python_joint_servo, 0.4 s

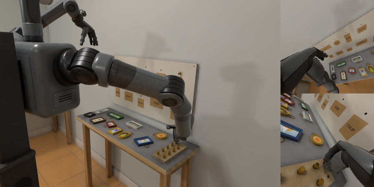R joints 44 69 -90 69 9 14 72, 605 -391 42, 11 5 -99, 88 46 12, 1, tips 16 39 123, 24 56 125, 6 56 124, -13 40 61. L joints 85 77 -39 103 -96 98 -136, 504 169 584, 0 0 -100, -100 0 0, 96, tips 17 13 122, 29 -106 123, 6 -107 125, -18 -107 121. Torso joints 688. Base. Camera -380 -667 596, 85 46 -26, 48 -88 2
right.servo_j([0.761, 1.197, -1.577, 1.199, 0.162, 0.239, 1.257])
right.gripper.move(0.001)
right.move_thumb(0.016, 0.039, 0.123)
right.move_index(0.024, 0.056, 0.125)
right.move_middle(0.006, 0.056, 0.124)
right.move_ring(-0.013, 0.040, 0.061)
left.servo_j([1.488, 1.346, -0.676, 1.800, -1.669, 1.719, -2.365])
left.gripper.move(0.096)
left.move_thumb(0.017, 0.013, 0.122)
left.move_index(0.029, -0.106, 0.123)
left.move_middle(0.006, -0.107, 0.125)
left.move_ring(-0.018, -0.107, 0.121)
torso.move(0.688)
base.move(0.000, 0.000, 0.000)

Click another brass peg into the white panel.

right.servo_j([0.781, 1.221, -1.592, 1.228, 0.155, 0.234, 1.275])
right.gripper.move(0.000)
right.move_thumb(0.021, 0.072, 0.105)
right.move_index(0.022, 0.036, 0.116)
right.move_middle(0.006, 0.038, 0.114)
right.move_ring(-0.013, 0.041, 0.057)
left.servo_j([1.488, 1.347, -0.676, 1.801, -1.668, 1.718, -2.365])
